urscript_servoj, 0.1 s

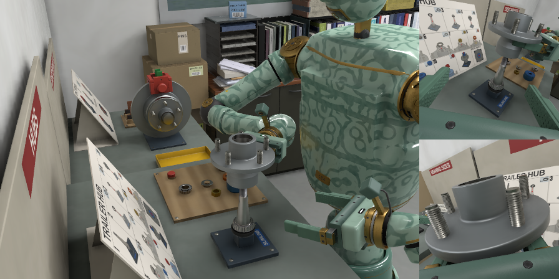R joints 65 23 -91 130 -6 -87 -73, 443 56 226, 85 52 3, 52 -85 0, 63. L joints 2 42 18 119 -90 80 -77, 418 253 202, 39 -90 -18, -92 -40 0, 110. Torso joints 333. Base. Camera 862 765 664, -39 -82 -42, -90 44 -4
servoj([1.1268, 0.4007, -1.5884, 2.2756, -0.1041, -1.5256, -1.2690]) # right
rq_move(109) # right
servoj([0.0275, 0.7399, 0.3100, 2.0802, -1.5636, 1.3993, -1.3518]) # left
rq_move(0) # left
set_torso([0.333])
set_base([0.000, 0.000, 0.0000])

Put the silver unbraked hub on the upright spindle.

servoj([1.0919, 0.4096, -1.6334, 2.2430, -0.2270, -1.4959, -1.2254]) # right
rq_move(131) # right
servoj([0.0227, 0.7388, 0.3133, 2.0840, -1.5636, 1.3990, -1.3525]) # left
